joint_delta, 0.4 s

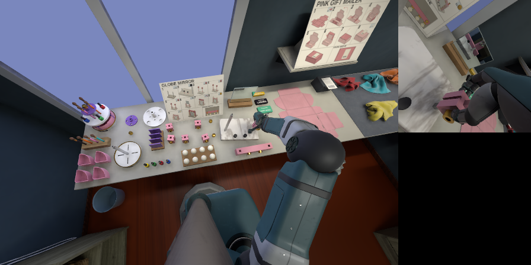R joints -59 57 91 -8 -29, 395 554 136, 31 -5 -95, 13 99 -1, 36, tips 15 20 124, 24 70 125, 6 70 125. Torso joints 766. Base. Head 80 67. Camera -50 231 913, 7 38 -92, 99 -17 0

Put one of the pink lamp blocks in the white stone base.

R499566465467500485t501510498i500495499m499494498 B500500500 E500500
